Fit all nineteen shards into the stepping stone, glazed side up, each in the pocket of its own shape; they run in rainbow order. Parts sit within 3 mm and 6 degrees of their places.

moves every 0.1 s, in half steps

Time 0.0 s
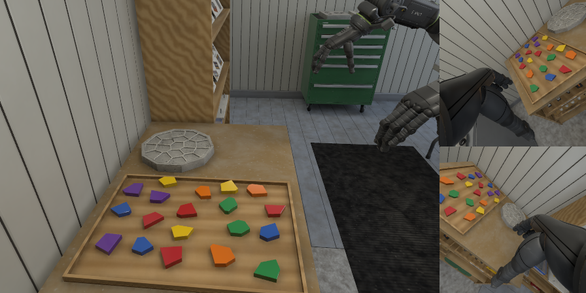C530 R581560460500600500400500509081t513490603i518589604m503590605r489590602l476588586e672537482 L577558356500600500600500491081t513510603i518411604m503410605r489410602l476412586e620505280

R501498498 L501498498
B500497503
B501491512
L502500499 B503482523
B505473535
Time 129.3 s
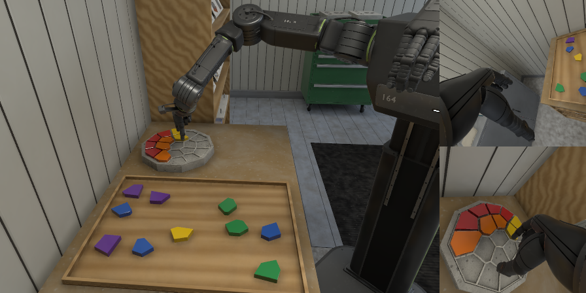C530 R467615474500600500467500594033t513508605i512571605m506536563r492534556l482533550e528534497 L572534363500600500577500563081t513510603i518411604m503410605r489410602l476412586e660481339

hold
B503503500
B511511499
R506498498500500500500 B523522498
R506498492 B532532497
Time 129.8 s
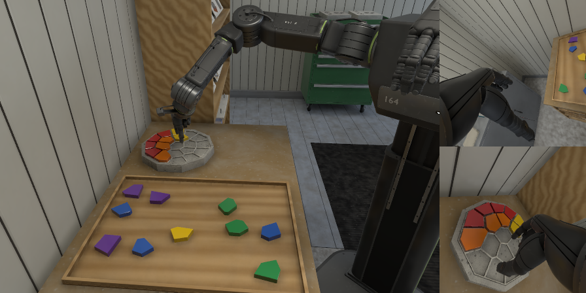C530 R466615468500600499468500595033t513508605i512571605m506536563r492534556l482533550e527534491 L571533356500600499578500563081t513510603i518411604m503410605r489410602l476412586e659481332

B537536497
B536535498
B530530498
B520520498
hold
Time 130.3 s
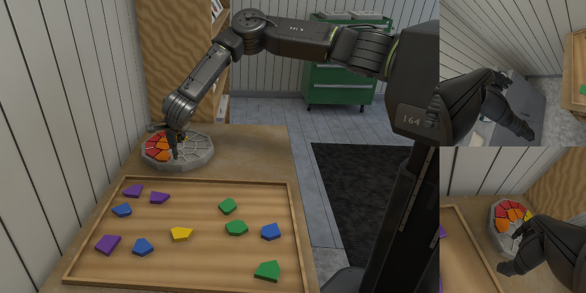C530 R465615445500600500469500595033t513508605i512571605m506536563r492534556l482533550e525534469 L568534332500600500578500562081t513510603i518411604m503410605r489410602l476412586e655481309

hold
hold
hold
hold
hold
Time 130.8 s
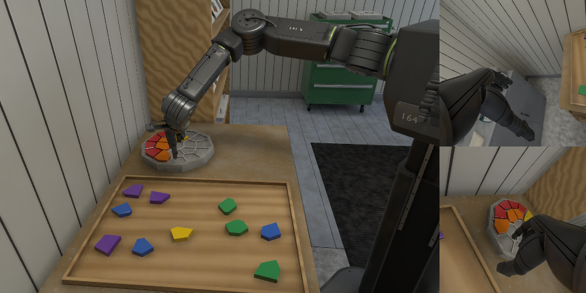C530 R464615447500600500468500595033t513508605i512571605m506536563r492534556l482533550e525534468 L567534334501600500578500563081t513510603i518411604m503410605r489410602l476412586e654481309

R508494498
hold
hold
hold
hold
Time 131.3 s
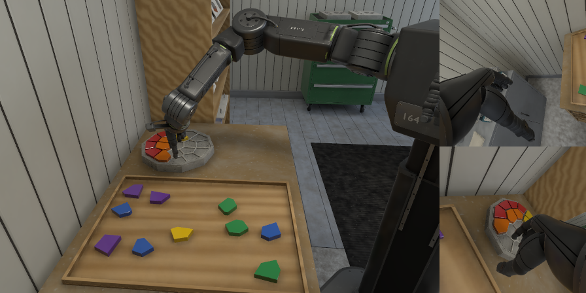C530 R464615447500600500468500595033t513508605i512571605m506536563r492534556l482533550e525534468 L568534334500600500578500563081t513510603i518411604m503410605r489410602l476412586e654481309

hold
hold
R507498496500494500500t500499500i500501500
R507498489501484502500
R508500477499468502500e502510506
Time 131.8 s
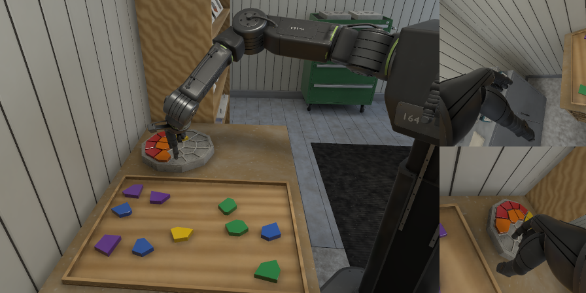C530 R464615446500600500464500593034t513507605i512571605m506536563r492534556l482533550e525534469 L568534334500600500578500563081t513510603i518411604m503410605r489410602l476412586e654481309

R510498464499452502500e507514517
R512500450497434503500e513524529
R515498441495420506500e518532538
R516498435495412506500e521536542
R515498433495408506500e521534540
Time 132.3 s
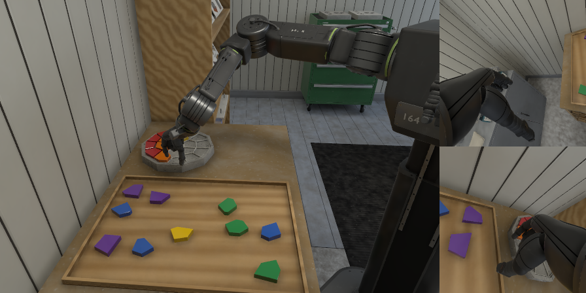C530 R466615436498600497427500568034t513507605i512571605m506536563r492534556l482533550e529539476 L568534334500600500578500563081t513510603i518411604m503410605r489410602l476412586e654481309

R514498431495406504500e518526530
R514498431492404502500e515520527
R514498429492404502500e512514519
R514498429492404500500
R514498429492404500500
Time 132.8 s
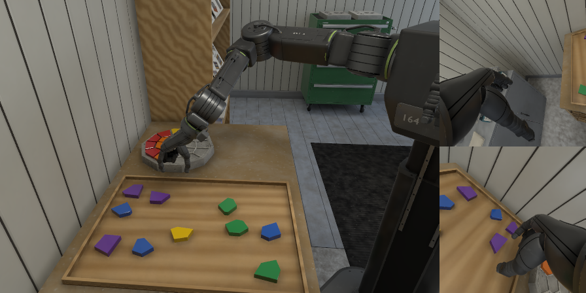C530 R469615420501600492400501501034t513507605i512572605m506536563r492534556l482533550e533543483 L568534334500600500578500563081t513510603i518411604m503410605r489410602l476412586e654481309

R514500429491404499500
R514500429491404499500
R514498429491404497500
R512498429491406497500
R511496428491406497500
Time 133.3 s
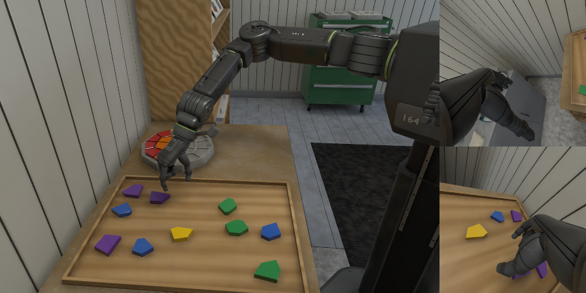C530 R471616406510599491422502437034t513507605i512572605m506536563r492534556l482533550e531543480 L568534334500600500578500563081t513510603i518411604m503410605r489410602l476412586e654481309

R511496426493406498500
R510496424493406496500
R514496424493406496500
R515496426492410494500
R516500436494422495500
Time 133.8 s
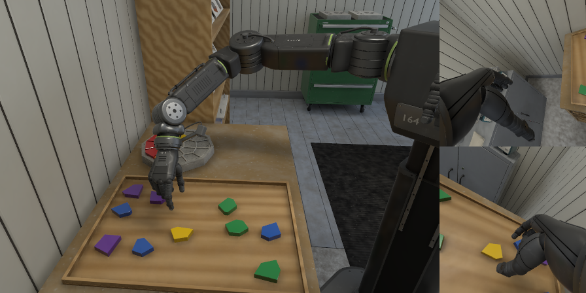C530 R473615391518598497477501403034t513507605i512572605m506536563r492534556l482533550e523547465 L568534334500600500578500563081t513510603i518411604m503410605r489410602l476412586e654481309

R514506450494436495500e473532397
R513510467497456497500
R509510481499474498500
R508506491
hold
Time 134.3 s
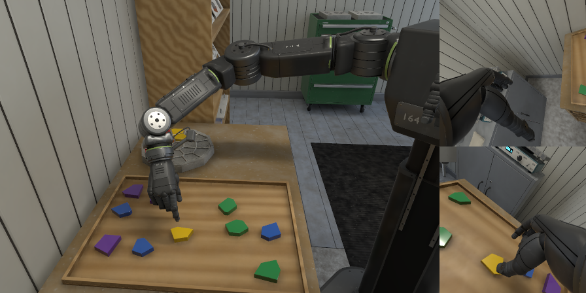C530 R474617385520598500502500400034t513507605i512572605m506536563r492534556l482533550e519551452 L568534334500600500578500563081t513510603i518411604m503410605r489410602l476412586e654481309

hold
hold
R504504501
R504510501501500502500
R506526500
R507540502
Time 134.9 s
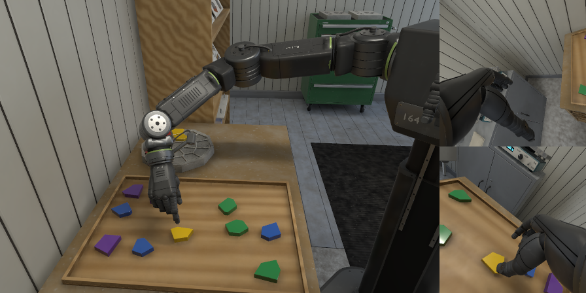C530 R474620385520598500502500400034t513507605i512572605m506536563r492534556l482533550e519552451 L568534334500600500578500563081t513510603i518411604m503410605r489410602l476412586e654481309

R507552502
R507556502
R508548500
R507534502501500502500
R506518500
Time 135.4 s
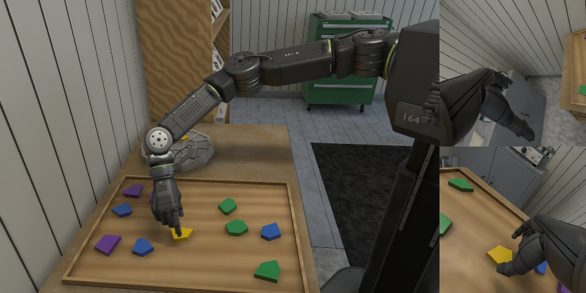C530 R474630386519598501502500400034t513507605i512572605m506536563r492534556l482533550e520558448 L568534334500600500578500563081t513510603i518411604m503410605r489410602l476412586e654481309

hold
hold
hold
R506514500t500502500i500498500
R506528500t500504500i500496500
R506534500500498500500i500496500
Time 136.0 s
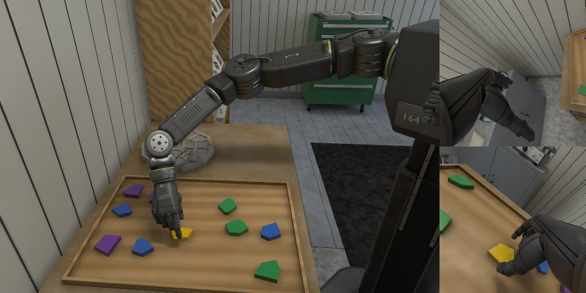C530 R474633386519598501502500400032t513508605i512570605m506536563r492534556l482533550e520559447 L568534334500600500578500563081t513510603i518411604m503410605r489410602l476412586e654481309

R507530502t500504500i500495500
R507520502t500504500i500495500
R507510502t500504500i500495500
R508504500t500504500i500494500
Rt500504500i500494500
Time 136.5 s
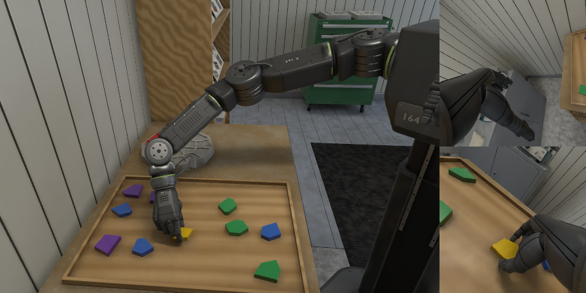C530 R474637386519598501503500400023t513514605i512563605m506536563r492534556l482533550e520563445 L568534334500600500578500563081t513510603i518411604m503410605r489410602l476412586e654481309

Rt500504500i500494500
Rt500501500i501498500
Rt500506499i501494499m500500499r500500499
Rt501511498i502489497m500500497r500500497l500500498
Rt501514497i502486496
Rm500500497
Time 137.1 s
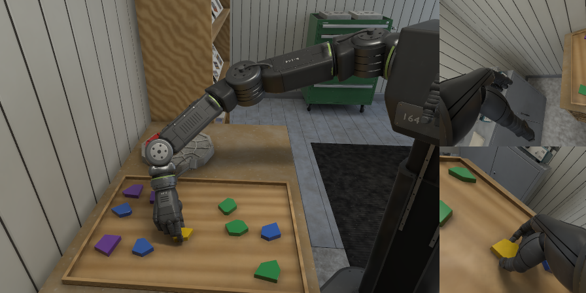C530 R474637386519598501503500400019t513516605i513559605m506536560r492534553l482533548e520563445 L568534334500600500578500563081t513510603i518411604m503410605r489410602l476412586e654481309

R506490500t501515497i501486497m500500497r500500498l501500498
R506478500r500500498
R504462505501504502500m500500497r500500498l500500498
R503448510501510502500
R501442523500524500500i502486496m500500497r500500498l500500498
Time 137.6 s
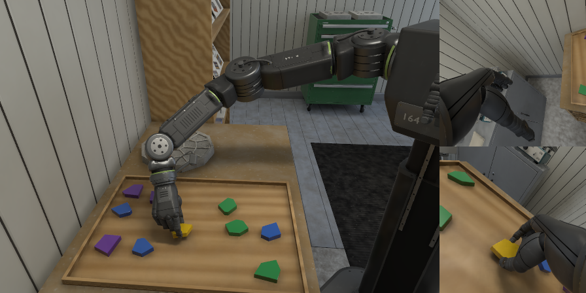C530 R474633386518598501501500400019t513516605i512559606m506536556r492533551l482533546e520560448 L568534334500600500578500563081t513510603i518411604m503410605r489410602l476412586e654481309

R501442537500540500500
R498454555500558500500
R499470571500574500500m500501498r500501498l500501498
R498486582500586500500
R497494587500594500500
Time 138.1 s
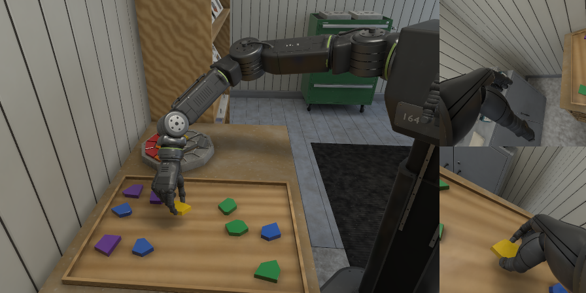C530 R472625396518598494467501406019t513516605i513559605m506537554r492534549l482534544e525551468 L568534334500600500578500563081t513510603i518411604m503410605r489410602l476412586e654481309

R497496587500596500500e531464568
R499496586500596500500r499501499l500501499e533472559
R499498586498596501500e532488551
R499498586498596501500
R497498585499596502500
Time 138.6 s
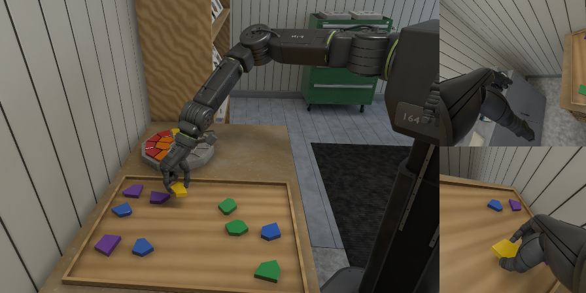C530 R470625416510598484411501454019t513516605i513559605m506537553r491535547l482535542e533546483 L568534334500600500578500563081t513510603i518411604m503410605r489410602l476412586e654481309

R495496585499598502500
R493496586501598504500
R492496588501598502500
R493498588501598502500
R493498588501598502500
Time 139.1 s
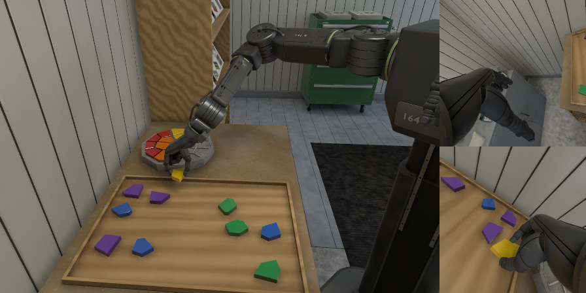C530 R468625433497598481402501520019t513516605i513559605m506537553r491535547l482535542e538547489 L568534334500600500578500563081t513510603i518411604m503410605r489410602l476412586e654481309

R495500585502598501500
R495500585502598501500
R495500585502598499500
R495498585502598499500
R496498583502594499500e465500462
